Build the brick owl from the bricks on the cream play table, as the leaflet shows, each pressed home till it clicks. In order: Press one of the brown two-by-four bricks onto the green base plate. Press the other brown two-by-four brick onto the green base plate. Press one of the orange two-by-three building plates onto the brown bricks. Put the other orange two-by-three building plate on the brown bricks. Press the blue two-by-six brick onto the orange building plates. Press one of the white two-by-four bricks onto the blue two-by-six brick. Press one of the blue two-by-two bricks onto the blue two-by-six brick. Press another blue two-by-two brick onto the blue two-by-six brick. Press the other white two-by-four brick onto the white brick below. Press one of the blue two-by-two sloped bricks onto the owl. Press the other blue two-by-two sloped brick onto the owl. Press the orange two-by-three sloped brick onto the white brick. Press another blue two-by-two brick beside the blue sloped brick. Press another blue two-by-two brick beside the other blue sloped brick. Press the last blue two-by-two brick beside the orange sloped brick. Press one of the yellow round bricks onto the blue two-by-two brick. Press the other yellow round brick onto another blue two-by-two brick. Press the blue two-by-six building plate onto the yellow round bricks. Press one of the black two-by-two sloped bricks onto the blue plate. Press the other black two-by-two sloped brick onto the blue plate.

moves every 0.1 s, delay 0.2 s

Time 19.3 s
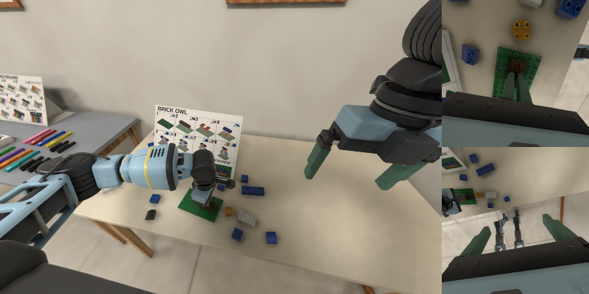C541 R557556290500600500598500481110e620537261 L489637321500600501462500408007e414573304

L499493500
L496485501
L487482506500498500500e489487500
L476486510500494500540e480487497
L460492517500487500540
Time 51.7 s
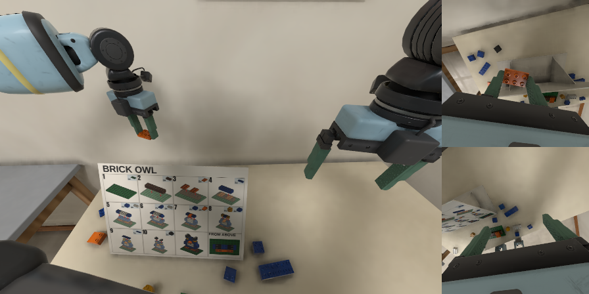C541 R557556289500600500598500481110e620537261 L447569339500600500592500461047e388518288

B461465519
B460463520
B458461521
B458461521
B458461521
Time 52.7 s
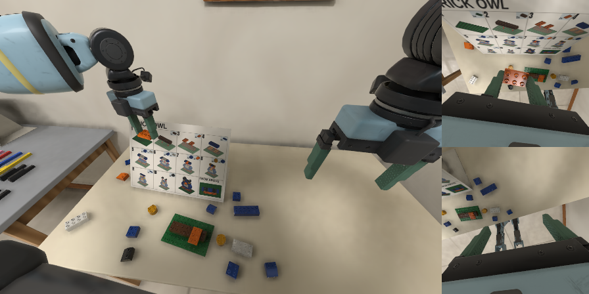C541 R556556290500600501598500481110e620537261 L446568339500600500592500461047e387518289

B468471515
B472475514
B476479512
B480482510
B485486507
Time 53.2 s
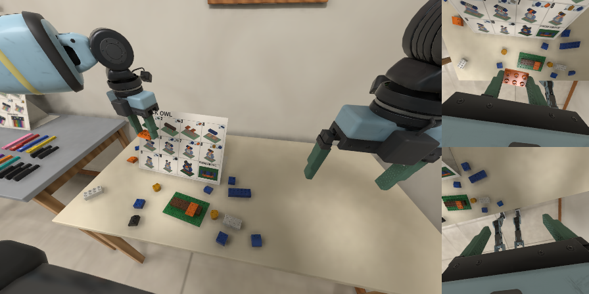C541 R556556290500600501598501481110e620537261 L446568339500600501592501461047e387518289

B490491505
B495496502
hold
hold
hold
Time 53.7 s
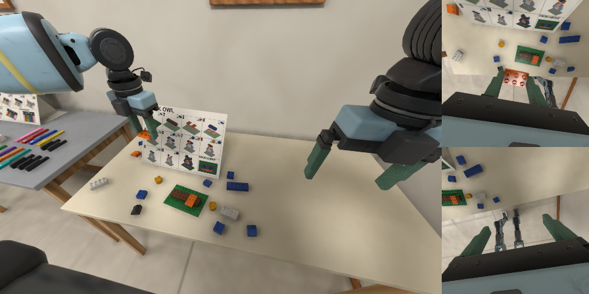C541 R556556290500600501598501481110e620537261 L446568339500600500592501461047e387518289

hold
hold
hold
hold
L502510499500502500500
L504521497500507500500
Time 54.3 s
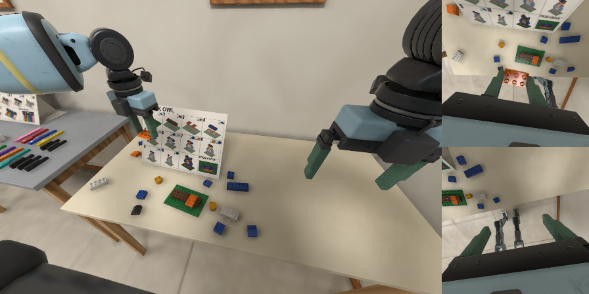C541 R556556290500600500598500481110e620537261 L446569339500600500592500461047e388518289

L506536495500520500500
L508548494500534500500e499517506
L510555493500542500500
L511555492501545500500
L510555492501546500500
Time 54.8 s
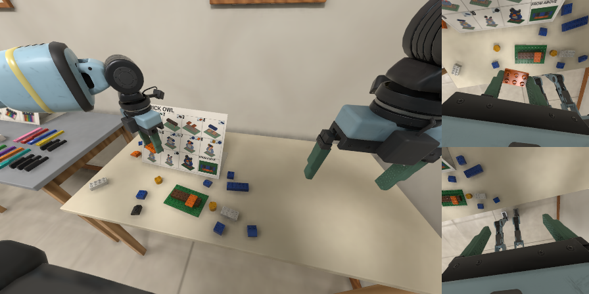C541 R557556289500600500598500481110e620537261 L449586337500600500571500430047e387526292

L510555493501546500500e506520510
L510555493500546500500
L510554493500545500500
L509549493500536500500
L507541494501525500500e510516508
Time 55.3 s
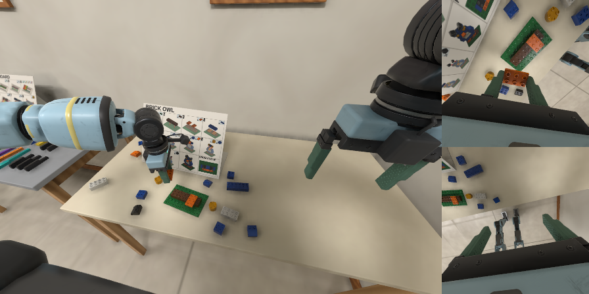C541 R556556289500600500598500481110e620537261 L455616332500600500493500400047e391538297

L505529496501513500500
L503518497
L501508499
L500503500500500500500
hold
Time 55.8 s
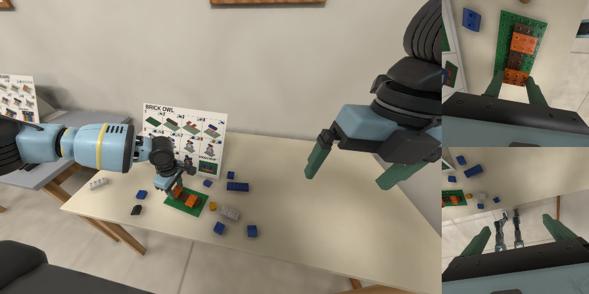C541 R556556289500600500598500481110e620537261 L458633330500600500463500407047e394544300

hold
L500501500
L500504500
L499507500
L499509500
L500507500
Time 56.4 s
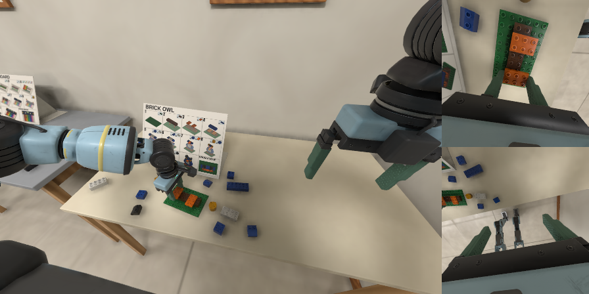C541 R556556289500600500598500481110e620537261 L458634330500600500462500407047e395545300

L500505500
L500504500
L500504500
hold
hold
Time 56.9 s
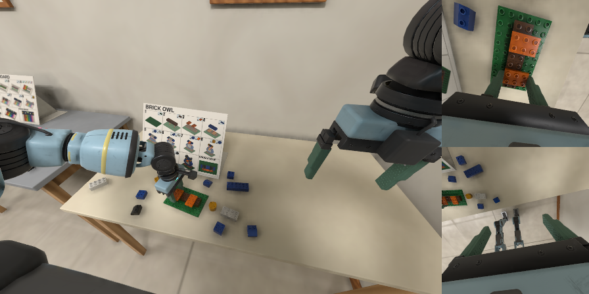C541 R556556289500600500598500481110e620537261 L458637330500600500463500407047e395547301

hold
L500504500
L500506500
L500507500
L500509500
hold
L500506500
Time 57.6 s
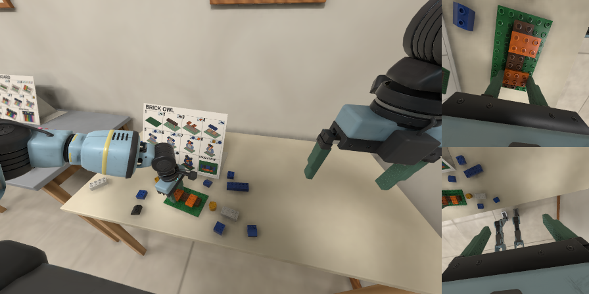C541 R556556290500600501598500481110e620537261 L458638330500600500462500407047e395547301

L500503500
L500501500
L500500500
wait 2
L500500500500500500519
hold
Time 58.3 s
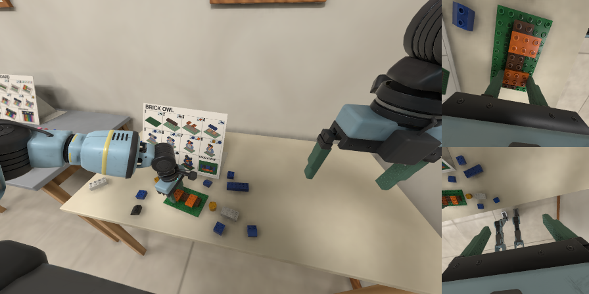C541 R556555289500600500598500481110e620536261 L458638330500600500462500407047e395547300

hold
hold
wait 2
L500495500
L500487500
L503479500e499488499
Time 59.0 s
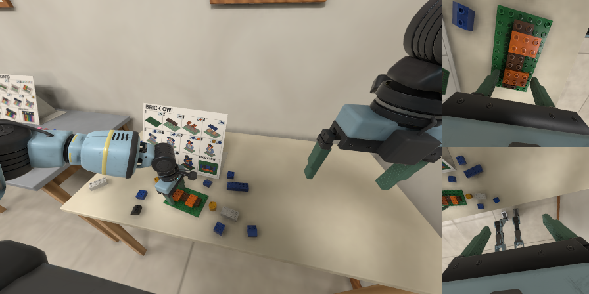C541 R556556289500600500598500481110e620537261 L458637330500600500462500407066e395547300

L507473501500499500500e503485501
L519478504499498500484e514488507
L534490507499495500500
L548499511500492500500
L557504512500491500500
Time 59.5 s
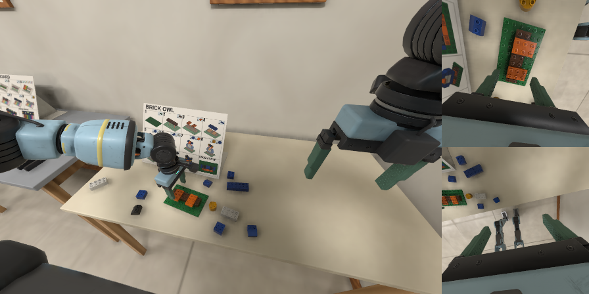C541 R557556290500600501598500481110e620537261 L464627331500600500465500406057e401542303

L560505514500490500500e556507518
L561507514500489500500e559508514
L560508513501489500500e559511509
L559508513501490500500e559514504
L554508512500492499500e556515500
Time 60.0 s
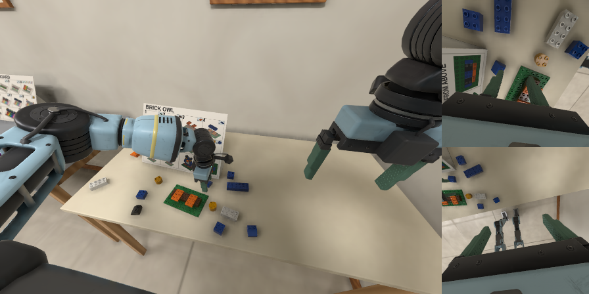C541 R556556290500600500598500481110e620537261 L494630338500600499483499402050e431547311

L545507510500494499500
L533505508501496500500
L521504505
L511502503
hold
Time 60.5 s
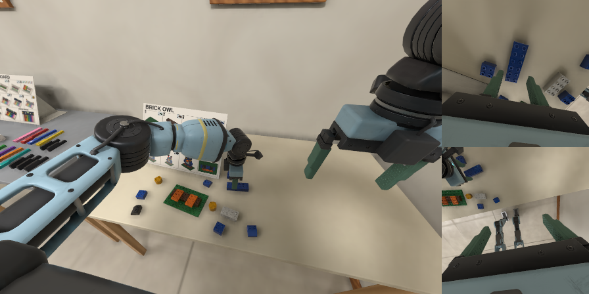C541 R556556289500600500598500481110e620537261 L519633342499600500494499400050e454553310

L500500501
hold
hold
hold
L500507500500501500500
L500514499500502500500
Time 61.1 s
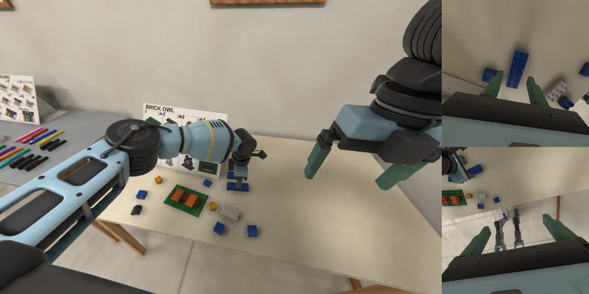C541 R556556289500600500598500481110e620537261 L520634343500600500494500400050e455554309

L500519499500502500500
L500519499500502500500
L499515500
L499509500500500500471
L500504500
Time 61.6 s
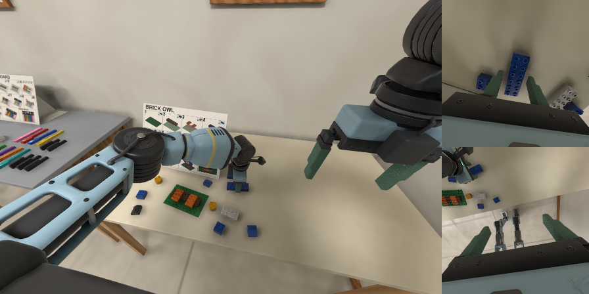C541 R556556289500600500598500481110e620537261 L520642343500600500491500400050e457559308

hold
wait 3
L500499500
L500491500e498491501
L499481500e493484502
L491474498500501500500e483480505
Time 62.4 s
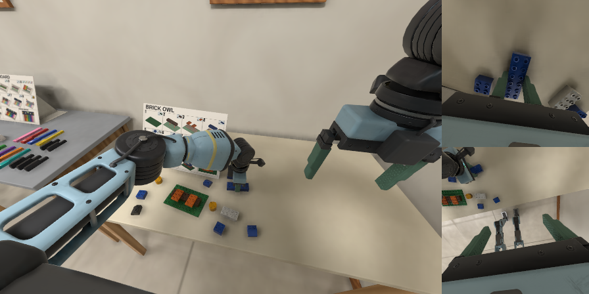C541 R556556289500600500598500481110e620537261 L520643342500600500491500400030e457559308

L480474494500503500500e472478507
L463477490500506500500e455477507
L448483487499509500500e442479504
L439488484499511500500e437483500
L438491483499511500500e436487494
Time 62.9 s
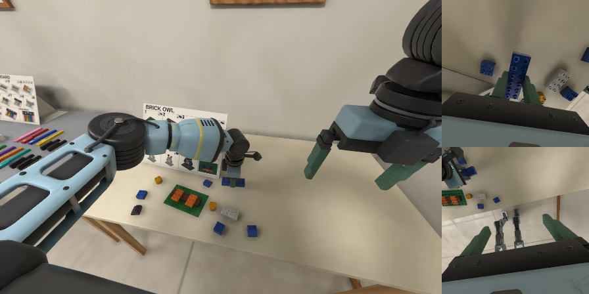C541 R556556290500600500598501481110e620537261 L506630339500600501483501401030e438547312

L438495483499511501500e439490489
L439499484500511501500e443493485
L447506486500508501500e451499484
L457510489499505500500e464502486
L473512493499503500500
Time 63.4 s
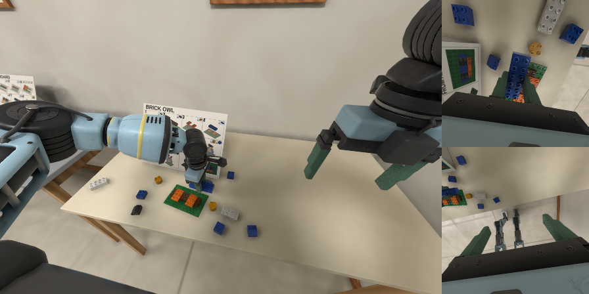C541 R557556290500600500598501481110e620537261 L476627332500600501466501406030e407543306

L486509497
L494507498
hold
L500500500
hold
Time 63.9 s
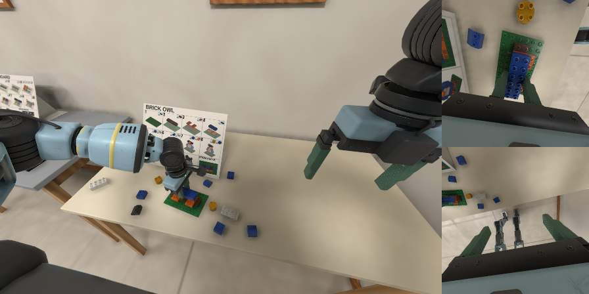C541 R556556290500600500598500481110e620537261 L466632329500600500462500407030e400544303

hold
L499503500500501501500
L499506500
L499506500
L500505500
L500504500
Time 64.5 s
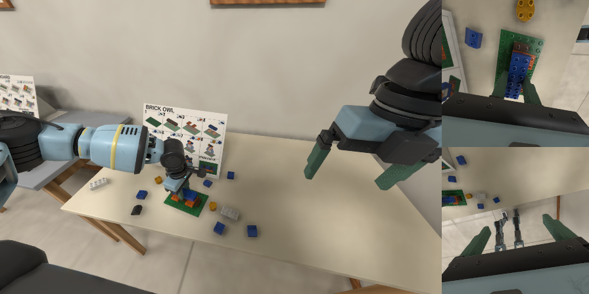C541 R557556290500600500598500481110e620537261 L466634329499600500462500408030e401545303

L500503500
L500503500
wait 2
L500506500
L500509500
L500511500
L500514500
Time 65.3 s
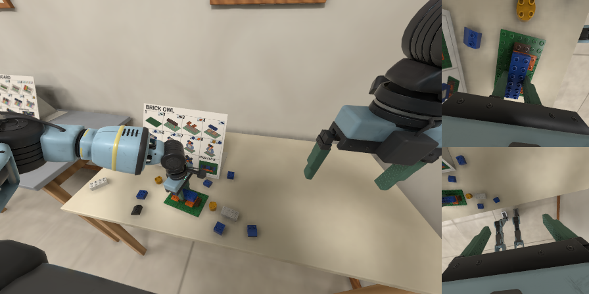C541 R557556290500600501598500481110e620537261 L466635329500600500462500408030e401546304

hold
L500510500
L500506500
L500501500500500500500
L500500500
hold
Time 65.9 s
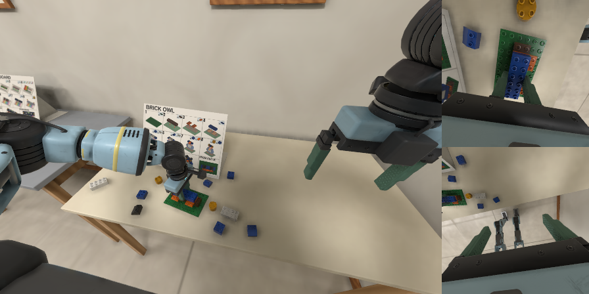C541 R557556290500600500598500481110e620537261 L466635329499600500462500408030e401546304

hold
hold
L500500500500500500520
hold
hold
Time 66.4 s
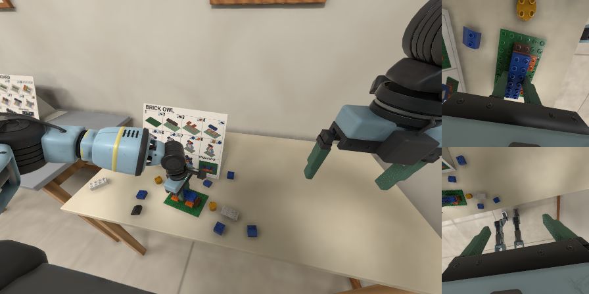C541 R557556290500600500598500481110e620537261 L466635329499600500462500408031e401546303

hold
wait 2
L500499500
L500490500
L501480500
L504472498e500482499
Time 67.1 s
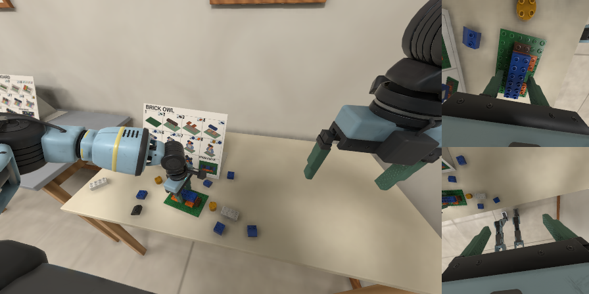C541 R556556290500600500598500481110e620537261 L466635329499600500462500408050e400545303

L510471495e505481501
L525480491
L539494486
L547504483499499500500
L550508483
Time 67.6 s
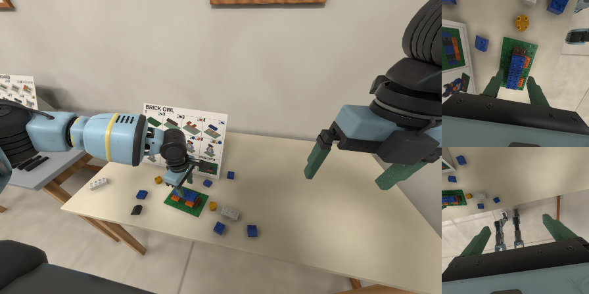C541 R557556290500600501598500481110e620537261 L473623326499600500462500408050e407539306

L550513482e547508513
L549516482500499499500e547509510
L544518484e542512506
L539517487e538513503
L527514490
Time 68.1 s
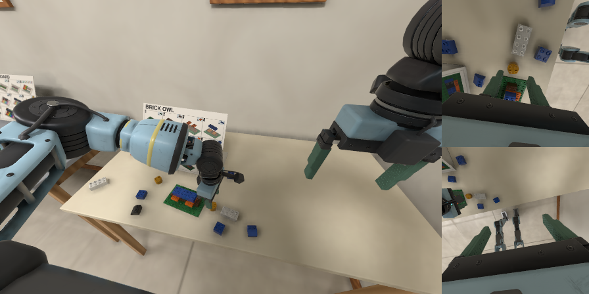C541 R556556289500600500598500481110e620536261 L499628316500600500463500407050e430544311

L517510494
L508504498
hold
hold
L499507500500501500500
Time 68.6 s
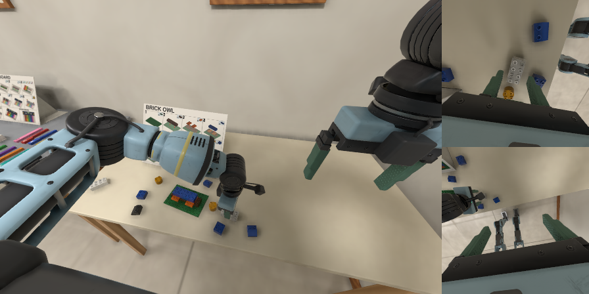C541 R557556290500600500598500481110e620537261 L510634313500600500464500407050e439548312

L499514500500502500500
L499518500500502500500
L500518500500502500500
L500514500
L500509500
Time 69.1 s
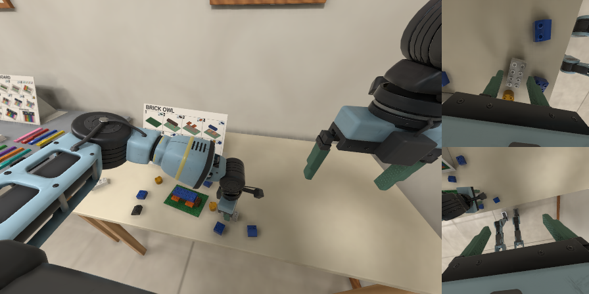C541 R557556290500600500598500481110e620537261 L510641313500600500461500408050e440553311

hold
hold
hold
L500500500500500500471
hold
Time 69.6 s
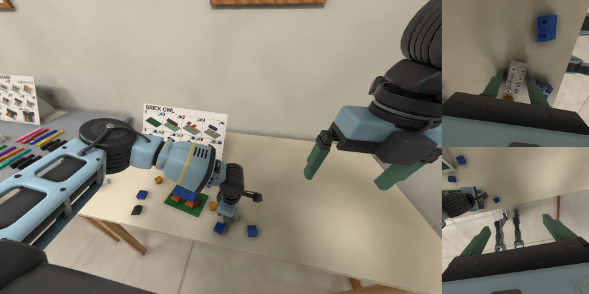C541 R557556290500600500598500481110e620537261 L510644313500600500461500408050e440554311

hold
hold
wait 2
L500495500
L500486500
L495476502e492482502
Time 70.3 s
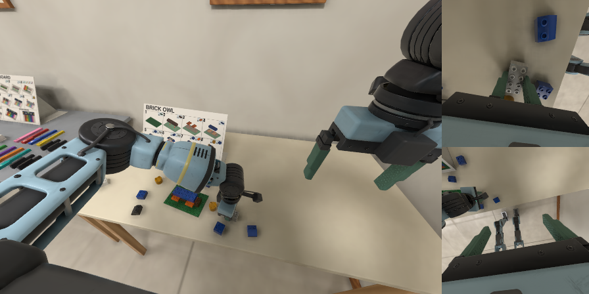C541 R557556290500600500598500481110e620537261 L510643313500600500460500408030e440554311

L487469504e484477501
L476467508e473477499
L466470513
L457479515500499500500
L454484517
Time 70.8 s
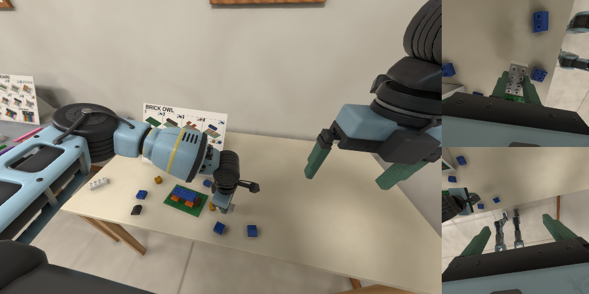C541 R556556290500600501598501481110e620537261 L502629315500600500461500408030e428543311

L452489517e457491489
L452495517e459494487
L455501516500499501500e464499487
L459507515e471502488
L469511511
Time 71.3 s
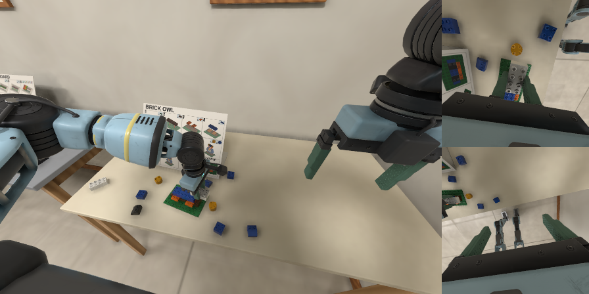C541 R556556289500600500598501481110e620537261 L477622324500600500462500408030e405539305

L482511507
L491509503
hold
hold
hold
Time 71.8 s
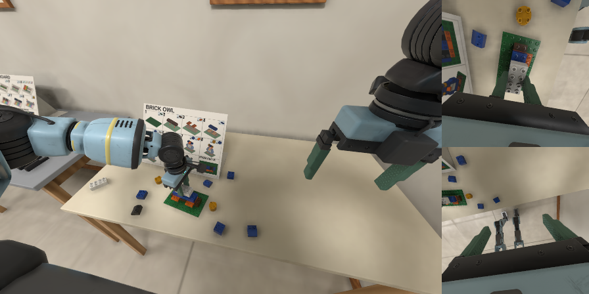C541 R557556290500600500598500481110e620537261 L466627329500600500462500407030e399542303

L500503500
L500506501
L500506501
L500504500
L500504500
L500504500
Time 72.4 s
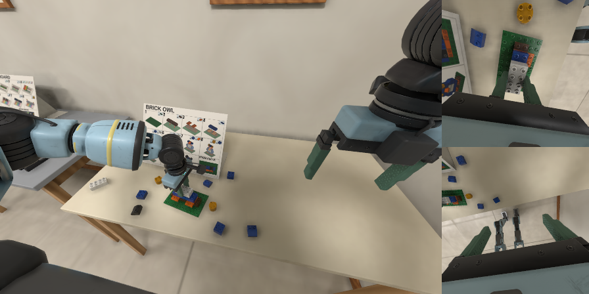C541 R557556290500600500598500481110e620537261 L466629329500600500462500407030e400543303

hold
hold
L500505500
L500508500
L500511500
L500513500
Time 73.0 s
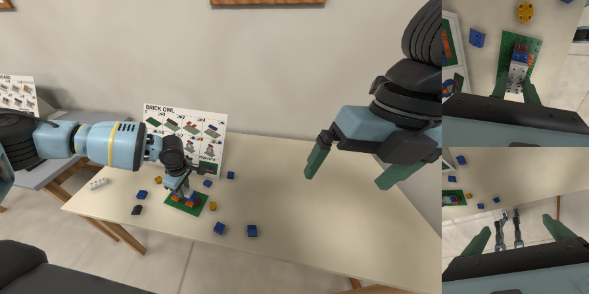C541 R557556290500600501598500481110e620537261 L466630329500600500462500407030e400544303

L500512500
L500510500
L500505500
L500501500
L500500500
hold
